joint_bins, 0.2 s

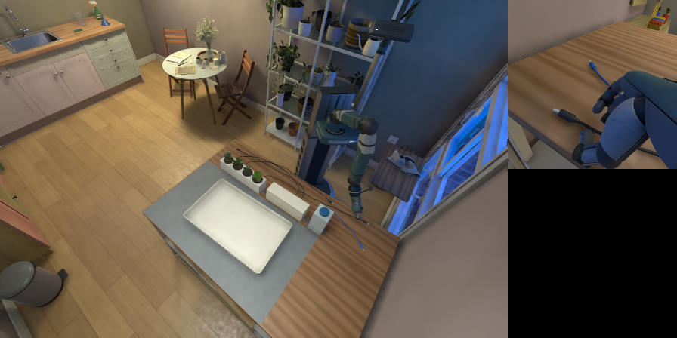R joints -3 55 114 -36 47, 630 64 851, 29 46 -84, 84 -54 0, 17, tips 17 25 106, 17 70 108, 6 44 74. Torso joints 708. Base. Camera 1271 -690 2159, -63 6 -77, 8 100 2

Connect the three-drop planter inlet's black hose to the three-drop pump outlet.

128 128 128 128 127 45 128 128 128 128 128 128 128 128 128 128 128 128 128
